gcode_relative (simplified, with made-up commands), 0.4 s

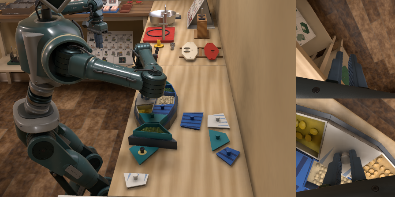R 370 -125 79, 0 1 -100, -30 95 1, 16. L 306 323 181, 0 1 -100, -36 93 1, 12. Base. Camera -176 -1565 847, 32 83 -45, 92 -38 -4

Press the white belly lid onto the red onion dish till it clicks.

T1 G91 G1 X0.1 Y0.1 Z-8.8 A0.0 B0.0 C0.0 S0.0
